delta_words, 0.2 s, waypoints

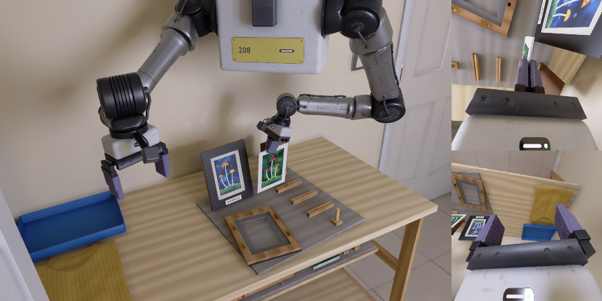R -195 374 595, 2 100 -3, -73 -1 -68, 94. L 123 621 1144, -34 93 -11, -52 -9 85, 2. Base. Camera 854, -3 47 88, 100 7 0

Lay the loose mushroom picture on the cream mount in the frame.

R right 0 L left 24 up 2 near 47 tipaway 3 ccw 1 tipleft 2 close 2 B500500500
